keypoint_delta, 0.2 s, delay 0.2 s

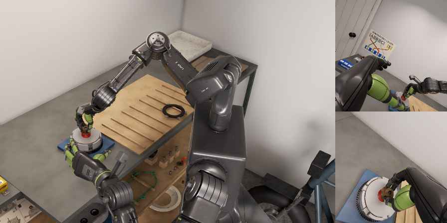R -252 999 1246, 0 100 -1, -76 0 65, 20, tips 15 29 124, 24 63 126, 6 64 125, -10 43 56, -22 42 51. L -172 803 904, -5 24 97, 97 24 -1, 96, tips 15 12 123, 21 -106 124, 4 -106 125, -13 -107 122, -28 -104 102. Base. Camera 1107, 5 58 81, 100 -9 0

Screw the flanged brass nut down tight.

R500499500500500491502501510t500497500i500504500m500505500r500500500l500500500 L500500500501500499501500499 B500500500
